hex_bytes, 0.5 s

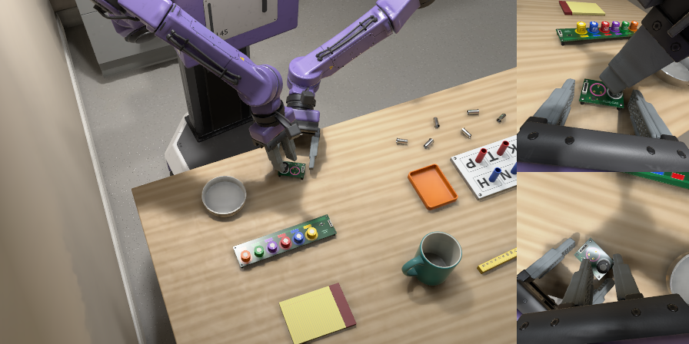R 40 1044 708, 25 94 -24, -70 0 -72, 30. L 61 1077 725, -15 41 -90, -99 0 16, 76. Camera 1096, -2 84 54, 100 2 0

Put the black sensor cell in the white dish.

7BF7F58BB800800800AE580080080080080080077D
